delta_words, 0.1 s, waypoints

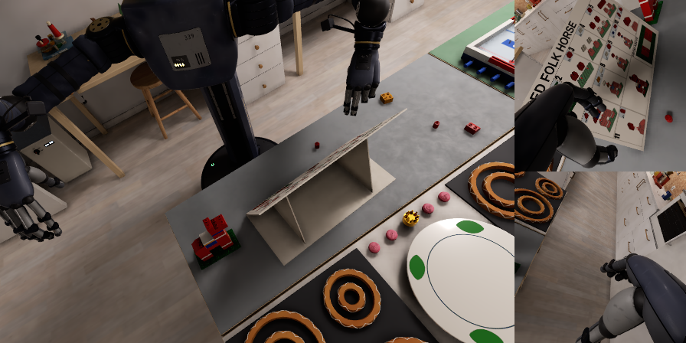R -504 461 264, 0 100 0, 29 0 -96, 96, tips 15 -12 123, 21 106 124, 4 106 125, -13 107 122, -28 104 102. L 159 596 591, -1 100 0, 28 1 96, 52, tips 15 -13 125, 24 -81 126, 7 -80 125, -10 -40 66, -22 -39 59. Base. Camera 796, -15 83 54, 98 17 0

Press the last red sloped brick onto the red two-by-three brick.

R right 0 L right 42 down 15 away 24 ccw 4 open 1t500500500i500500500m500500500r500500500l500500500 B500500500
